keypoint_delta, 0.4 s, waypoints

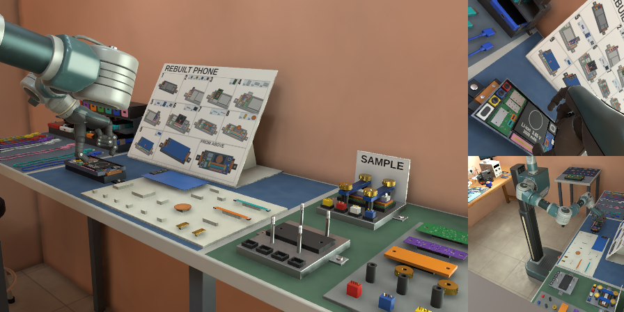R -334 285 1092, 20 97 -12, 67 -5 74, 38, tips 14 10 116, 15 83 117, 6 44 68, -10 42 58, -22 40 54. Base. Camera 332, 0 25 97, 100 -1 0

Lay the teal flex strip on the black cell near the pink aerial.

R498488498496499496503499502t500500500i500500500m500500506r500499507l501498505 B500500500
